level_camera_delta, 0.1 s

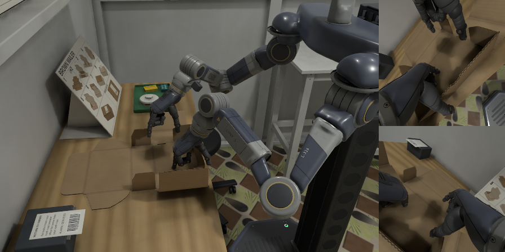R -86 597 922, 1 99 -17, -93 -6 -37, 59, tips 15 -3 125, 15 97 126, 6 44 74, -10 40 66, -22 39 59. L 8 652 815, 23 97 -2, 97 -23 -11, 68, tips 16 8 123, 15 -106 123, 7 -44 74, -10 -40 66, -22 -39 59. Base. Camera 678, 0 53 85, 100 0 0

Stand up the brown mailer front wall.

R495494502501496503499t500500500i500500500m500500499r500500499l500500500 L500510498499500496501t499500500i500493496m500500500r500500500l500500499
